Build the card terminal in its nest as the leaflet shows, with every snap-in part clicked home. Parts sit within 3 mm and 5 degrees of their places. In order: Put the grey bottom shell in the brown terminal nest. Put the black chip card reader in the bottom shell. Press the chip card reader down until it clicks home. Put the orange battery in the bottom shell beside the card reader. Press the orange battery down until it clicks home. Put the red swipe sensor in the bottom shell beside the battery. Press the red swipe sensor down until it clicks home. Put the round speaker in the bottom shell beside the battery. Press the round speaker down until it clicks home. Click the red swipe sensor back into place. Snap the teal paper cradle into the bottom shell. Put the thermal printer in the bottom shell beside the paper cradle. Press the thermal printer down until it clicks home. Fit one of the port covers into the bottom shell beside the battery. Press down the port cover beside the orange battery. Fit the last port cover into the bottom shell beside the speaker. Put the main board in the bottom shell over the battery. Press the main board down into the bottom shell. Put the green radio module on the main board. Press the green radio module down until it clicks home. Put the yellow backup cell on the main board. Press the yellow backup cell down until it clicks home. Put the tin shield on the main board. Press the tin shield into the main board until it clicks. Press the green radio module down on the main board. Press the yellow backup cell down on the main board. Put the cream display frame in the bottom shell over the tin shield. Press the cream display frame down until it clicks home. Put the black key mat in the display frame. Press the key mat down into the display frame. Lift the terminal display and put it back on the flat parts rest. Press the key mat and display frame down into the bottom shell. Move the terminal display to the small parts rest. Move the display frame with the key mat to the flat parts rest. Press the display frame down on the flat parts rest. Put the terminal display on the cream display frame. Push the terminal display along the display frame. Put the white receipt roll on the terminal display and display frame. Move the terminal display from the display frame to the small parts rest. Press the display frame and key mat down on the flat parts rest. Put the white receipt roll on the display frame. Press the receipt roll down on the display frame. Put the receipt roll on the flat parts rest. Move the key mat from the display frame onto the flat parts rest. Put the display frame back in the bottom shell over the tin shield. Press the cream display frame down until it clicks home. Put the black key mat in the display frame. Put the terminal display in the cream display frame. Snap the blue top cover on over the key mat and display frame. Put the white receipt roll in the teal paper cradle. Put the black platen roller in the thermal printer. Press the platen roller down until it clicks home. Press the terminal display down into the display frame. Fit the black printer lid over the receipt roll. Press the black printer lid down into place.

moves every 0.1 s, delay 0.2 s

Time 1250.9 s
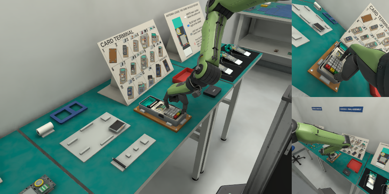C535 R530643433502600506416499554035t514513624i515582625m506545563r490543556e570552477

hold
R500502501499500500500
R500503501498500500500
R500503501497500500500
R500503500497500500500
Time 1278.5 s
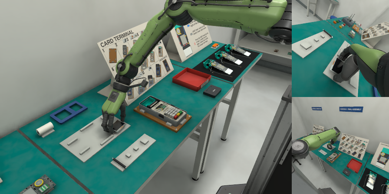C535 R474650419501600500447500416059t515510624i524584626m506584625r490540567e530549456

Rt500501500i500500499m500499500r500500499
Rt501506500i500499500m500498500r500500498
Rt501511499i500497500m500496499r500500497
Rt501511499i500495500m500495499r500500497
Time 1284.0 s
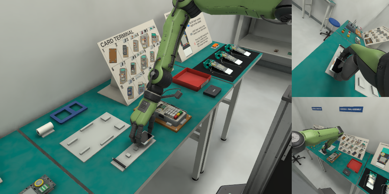C535 R501648401498600497438496421051t515514624i524580625m507580625r490542556e538545464

R500503500
R500504500
R500503500
R500503499
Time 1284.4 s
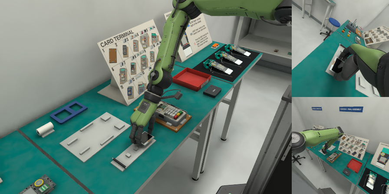C535 R501649401498600497438496421051t515514624i524580625m507580625r490542556e538546464

hold
R500501500
Ri500495500m499494500r500501499
R500500500
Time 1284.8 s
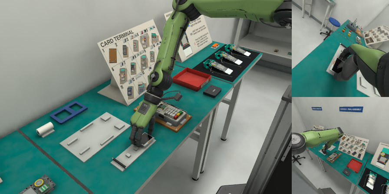C535 R501650401498600497438496421051t515513624i524580625m507580625r490542556e538547464

hold
hold
hold
Rt500507500i500497500m500496500
Rt500501500i500499500m500499500
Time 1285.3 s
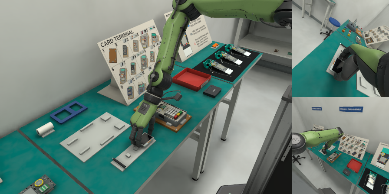C535 R501650401498600497438497421052t515513624i524580626m506580626r490543555e537547463

Rt500499500i500501500m500501500
Rt500498500i500503500m500503500
Rt500497500i500504500m500504500
Rt500496500i500504500m500504500
Rt500497500r500499502
hold
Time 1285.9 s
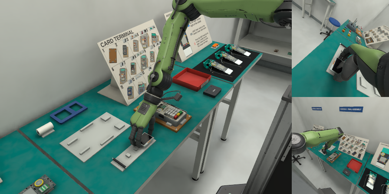C535 R501650401498600497438497421058t515510624i524583626m506584626r490543555e537547464

hold
Ri500502500
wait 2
R500498500
R500493500e500493500
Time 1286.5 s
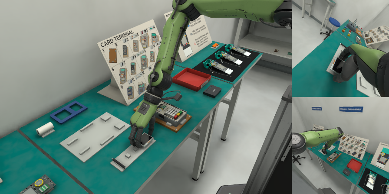C535 R501650401498600497438496421062t515508624i524585626m506585626r490542557e538547464

R500485500e500485500
R501478500i500499500r500499503e499478499
R501477500m500500499r500499505e501477501
R501482501r500499506e501483501
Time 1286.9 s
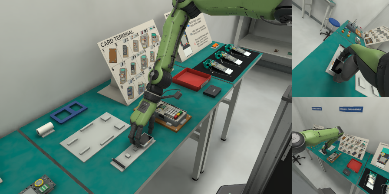C535 R501648401498600497438496421063t515508624i524586626m506585626r490542557e537544463

R500491501r500499505
R500498500
Rr500500502
hold
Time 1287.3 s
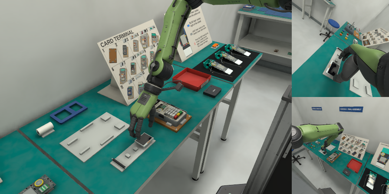C535 R501640401498600497438496421062t515508624i524585626m506585625r490541564e538537464

hold
hold
Rt500499500i499503500m500496499
Rt500493501i497509501m499483491
Rt500486500i494515500m499463471
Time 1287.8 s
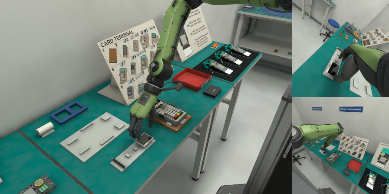C535 R501640401498600497438497421062t515508624i524585626m506585625r490540566e537537464

Rt501483498i494514498m500467460
Ri495510497m501480463
Rt500493499m501494480
Rm501499492
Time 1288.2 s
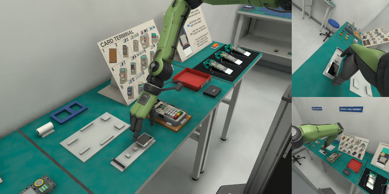C535 R501640401498600497438497421066t515495624i518602625m505549596r490541566e537537464

Ri499503499m500500497
hold
hold
hold
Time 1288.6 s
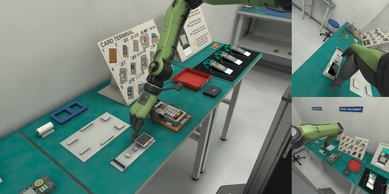C535 R501640401498600497438497421071t515488623i515604624m506544575r490541566e537537464

R500498500
R500492500e501493500
R501484500e501484500
R501476500e498476499
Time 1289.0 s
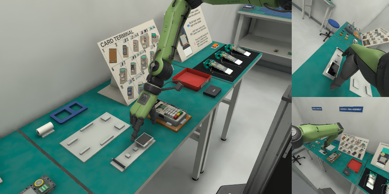C535 R501640401498600497438496421072t515488623i515606624m506544574r490541566e537537464

R501472500e496472497
R501472500e496472497
R501475501e500477500
R501482502e504484504
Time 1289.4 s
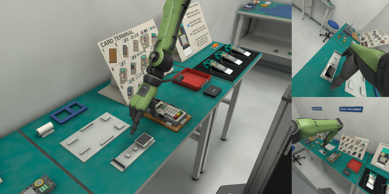C535 R501630401499600497438497421072t515488623i515606624m506544574r490541566e537528463

R501491502
hold
hold
hold
